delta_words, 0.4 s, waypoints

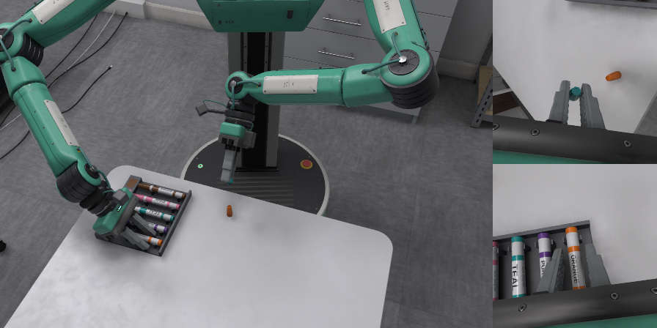R -230 1004 665, 62 76 -19, -30 0 -95, 27. L -41 900 767, -19 67 -71, 23 74 63, 14. Base. Camera 1026, 0 74 67, 100 0 0

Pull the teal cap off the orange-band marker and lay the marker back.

R up 12 tipaway 0 L right 0 close 14 B500500500
